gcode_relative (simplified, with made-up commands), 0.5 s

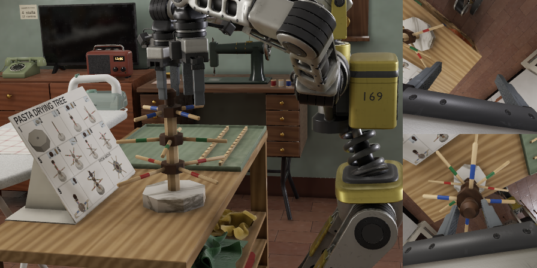R 428 93 1090, 0 0 -100, -29 -96 0, 46. L 300 344 1135, 0 0 -100, -42 91 0, 110. Base. Camera -48 1684 1391, 24 -94 -24, -97 -23 -4

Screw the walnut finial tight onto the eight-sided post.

T1 G91 G1 X-0.1 Y-0.2 Z-0.4 A0.0 B0.1 C62.4 S45.6
